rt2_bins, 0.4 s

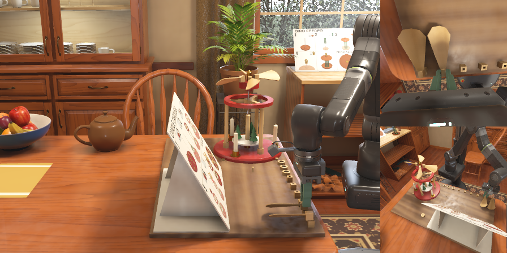R 325 507 822, -3 -1 -100, 21 -98 1, 11. Base. Camera 375 1691 1382, 21 -93 -29, -98 -21 -1

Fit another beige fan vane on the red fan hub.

0 128 129 136 128 128 128 255 128 128 128
